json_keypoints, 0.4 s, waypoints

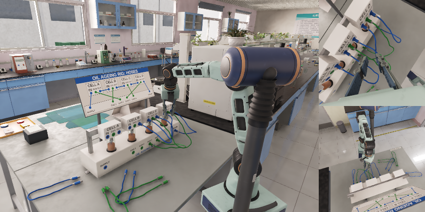R 512 107 283, 31 -17 -94, -38 -93 4, 30. Base. Camera -441 663 727, 83 -43 -34, -45 -89 2
{"arm": {"points": [475.3, 126.5, 395.7, 521.4, 129.6, 282.2, 502.7, 83.7, 284.2]}, "base": [0.0, 0.0, 0.000]}

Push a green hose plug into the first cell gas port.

{"arm": {"points": [410.7, 202.7, 357.7, 454.5, 184.1, 244.7, 416.3, 152.5, 246.0]}, "base": [0.1, 0.0, 0.000]}
